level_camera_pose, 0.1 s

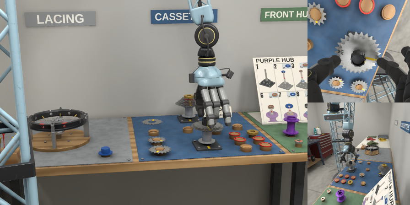R 181 372 1327, 2 100 -1, 30 -2 -96, 79, tips 0 -52 175, 30 97 175, 0 51 178, -30 97 175. Base. Camera 489, 0 24 97, 100 2 0
R545593582502600499530498404079t500500500i500500500m500500500r500500500 B500500500

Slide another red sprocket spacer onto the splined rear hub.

R545588582501600499530498404103t500486501i500518490m500511500r500517490
